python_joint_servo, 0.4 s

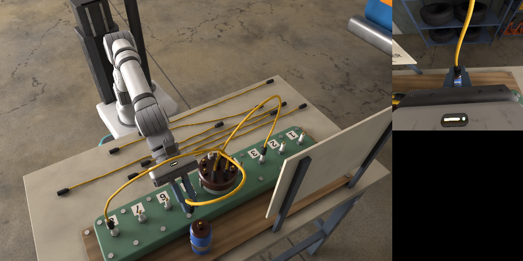R joints 13 24 69 11 32 -15, 800 -147 205, 82 -9 -57, -8 -100 3, 14. Torso joints 196. Base. Camera 1095 -310 867, -55 36 -76, 57 82 -3
arm.servo_j([0.225, 0.427, 1.199, 0.188, 0.557, -0.266])
arm.gripper.move(0.014)
torso.move(0.196)
base.move(0.000, 0.000, 0.000)

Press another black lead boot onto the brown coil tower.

arm.servo_j([0.202, 0.476, 1.199, 0.185, 0.422, -0.215])
arm.gripper.move(0.000)
